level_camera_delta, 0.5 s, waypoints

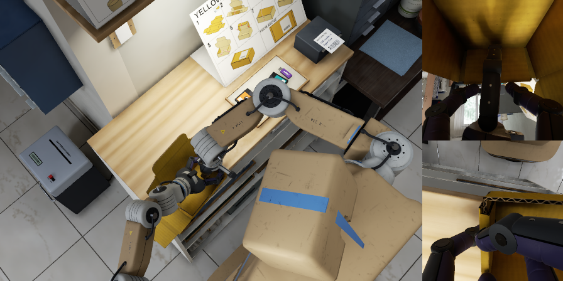R -80 1329 497, -3 99 16, -64 11 -76, 6, tips 0 -14 144, 0 9 144. L -79 1274 488, 53 55 65, -77 -1 64, 37, tips 0 26 146, 0 -27 146. Base. Camera 1347, -6 91 41, 100 6 0

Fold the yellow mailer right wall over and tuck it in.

R500502500499500500494t500505498i500496499 L499516497497500502481t500490497i500515497 B500500500
